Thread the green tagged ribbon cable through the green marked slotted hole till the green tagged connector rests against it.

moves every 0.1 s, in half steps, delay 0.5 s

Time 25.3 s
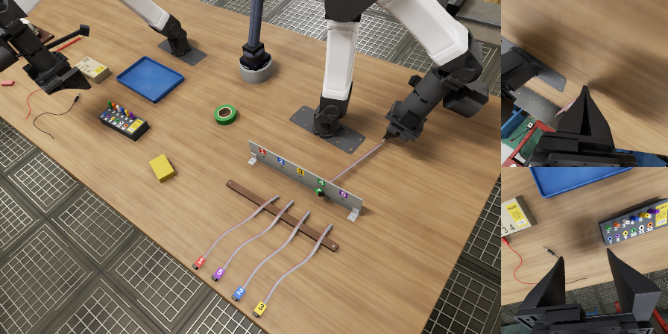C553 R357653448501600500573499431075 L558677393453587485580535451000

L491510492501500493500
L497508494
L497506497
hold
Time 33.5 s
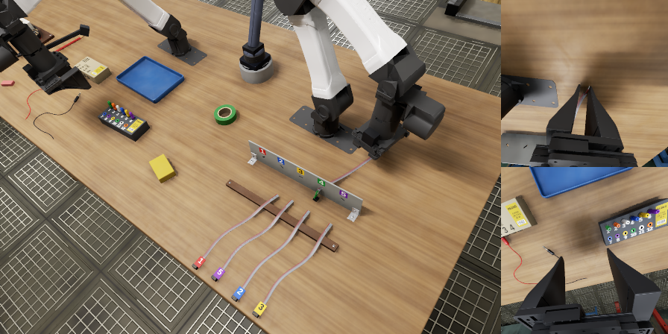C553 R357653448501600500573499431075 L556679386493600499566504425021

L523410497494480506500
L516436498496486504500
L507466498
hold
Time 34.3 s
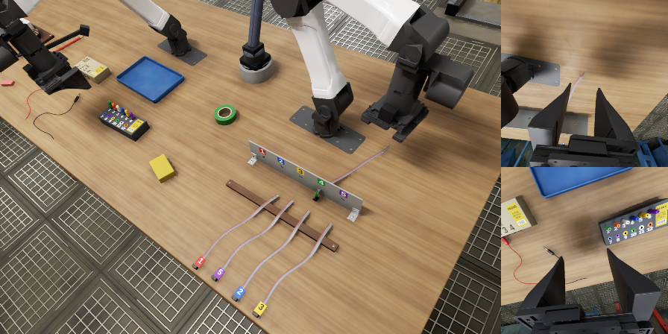C553 R357653448501600500573499431075 L560659385491599494574503433045

hold
hold
hold
hold
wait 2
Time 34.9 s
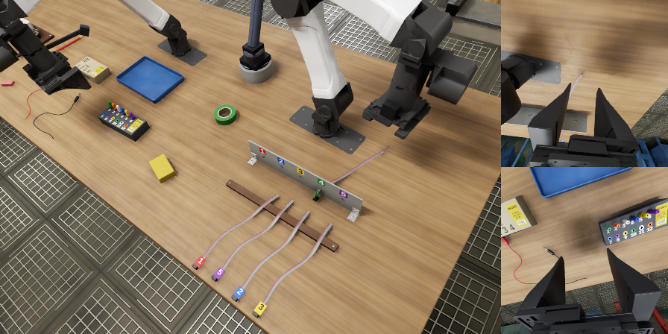C553 R357653448501600500573499431075 L560659385491599494574503433045

hold
hold
hold
hold
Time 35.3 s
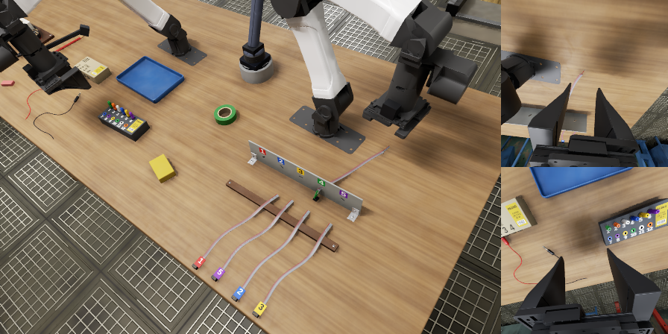C553 R357653448501600500573499431075 L560659385491599494574503433045

hold
hold
hold
hold
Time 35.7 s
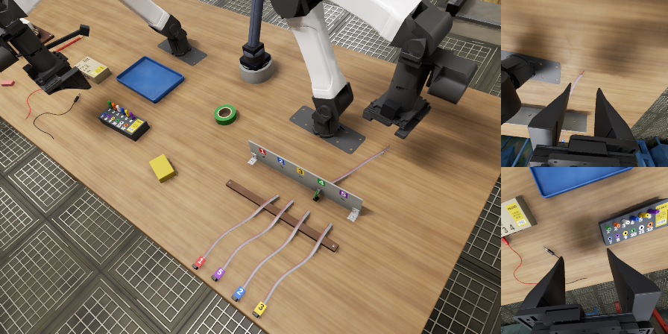C553 R357653448501600500573499431075 L560659385491599494574503433045

done
